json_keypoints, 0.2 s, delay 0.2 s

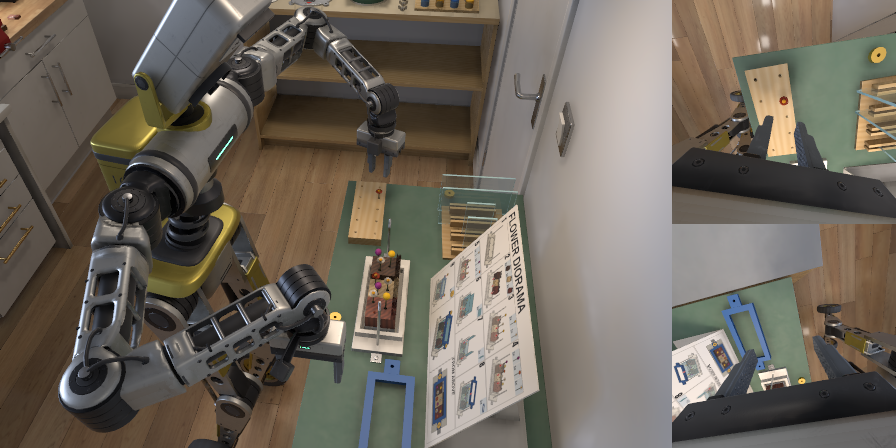R 378 -299 234, 0 0 -100, -99 -14 0, 78. L 332 357 134, 0 -1 -100, 98 -21 0, 31. Base. Camera 581 -750 1065, -23 67 -71, 95 30 -2
{"right": {"points": [378.0, -298.5, 353.8, 426.4, -292.3, 233.8, 329.6, -305.9, 233.9]}, "left": {"points": [332.3, 357.6, 253.8, 356.5, 351.6, 133.8, 306.9, 362.4, 133.9]}, "base": [0.0, 0.0, 0.000]}

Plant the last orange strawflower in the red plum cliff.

{"right": {"points": [378.6, -298.7, 353.6, 426.9, -292.5, 233.5, 330.1, -306.1, 233.7]}, "left": {"points": [331.6, 365.4, 199.2, 356.0, 360.7, 79.1, 306.4, 371.2, 79.3]}}
